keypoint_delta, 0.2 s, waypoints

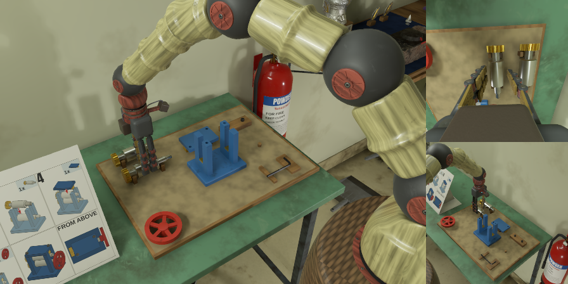R -215 812 859, 0 100 0, -55 0 84, 52. Base. Camera 880, -1 65 76, 100 2 0

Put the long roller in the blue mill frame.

R500526500 B501500500
